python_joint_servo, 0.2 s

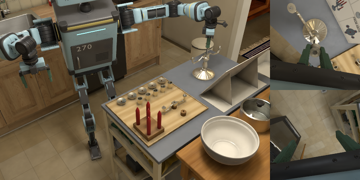R joints 134 72 -95 121 -74 102 -129, 379 -346 290, 0 0 -100, 0 100 0, 110. L joints 132 95 -99 82 86 -102 -138, 337 683 230, 0 1 -100, 82 -57 0, 25. Torso joints 459. Base. Camera 1551 -259 1077, -73 26 -63, 37 93 -4
right.servo_j([2.341, 1.257, -1.652, 2.116, -1.290, 1.773, -2.259])
right.gripper.move(0.110)
left.servo_j([2.310, 1.650, -1.735, 1.433, 1.503, -1.785, -2.403])
left.gripper.move(0.025)
torso.move(0.459)
base.move(0.000, 0.000, 0.000)

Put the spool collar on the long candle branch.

left.servo_j([2.300, 1.654, -1.743, 1.436, 1.506, -1.766, -2.402])
left.gripper.move(0.000)
